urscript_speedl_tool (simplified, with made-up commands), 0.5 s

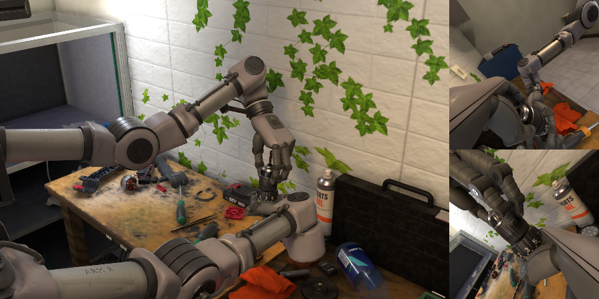R 35 609 982, -84 15 52, 54 16 83, 1, tips 29 60 104, 26 108 122, 5 43 111, -11 54 122, -40 102 103. L 85 525 969, -6 99 -14, -59 8 81, 35, tips 15 -21 124, 23 -71 125, 5 -71 125, -12 -42 56, -28 -40 51. Base. Camera 1462, -1 43 90, 100 3 0

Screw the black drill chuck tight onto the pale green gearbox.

right: speedl(in_tool([0.000, 0.000, 0.000, 0.00, 0.00, 0.00]), a=5)
right: rq_move(255)
right: set_thumb([0.000, 0.000, 0.000])
right: set_index([0.000, 0.000, 0.000])
right: set_middle([0.000, 0.000, 0.000])
right: set_ring([0.000, 0.000, 0.000])
right: set_little([0.000, 0.000, 0.000])
left: speedl(in_tool([0.001, 0.000, 0.000, 0.00, 0.00, -0.17]), a=5)
left: rq_move(153)
left: set_thumb([-0.008, 0.073, 0.026])
left: set_index([0.003, -0.040, 0.011])
left: set_middle([0.000, -0.042, 0.015])
left: set_ring([0.000, 0.000, 0.000])
left: set_little([0.000, 0.000, 0.000])
set_base([0.000, 0.000, 0.000])
